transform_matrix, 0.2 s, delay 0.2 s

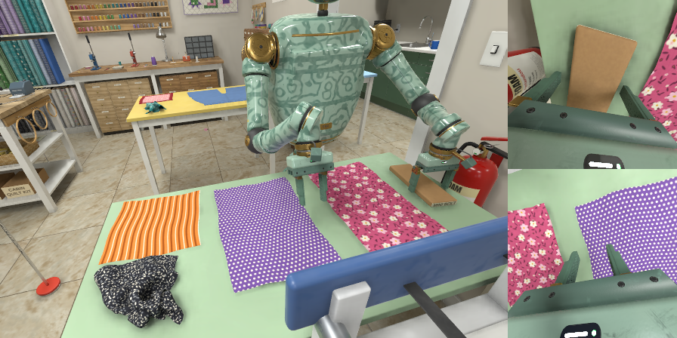R 513 -227 921, 34 -1 -94, -1 -100 0, 50. L 462 233 823, 1 0 -100, -15 -99 0, 110. Base. Camera 995 -493 1338, -84 19 -51, 25 97 -5
right matrix: 0.942 -0.013 0.336 0.513 -0.011 -1.000 -0.006 -0.227 0.336 0.002 -0.942 0.921; gripper: 0.050
left matrix: 0.989 -0.148 0.012 0.462 -0.148 -0.989 0.002 0.233 0.011 -0.004 -1.000 0.823; gripper: 0.110
base: 0.000 0.000 0.000

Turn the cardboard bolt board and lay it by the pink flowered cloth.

right matrix: 0.942 -0.013 0.336 0.513 -0.011 -1.000 -0.007 -0.227 0.336 0.003 -0.942 0.921
left matrix: 0.987 -0.161 0.006 0.428 -0.161 -0.987 0.005 0.240 0.005 -0.006 -1.000 0.817
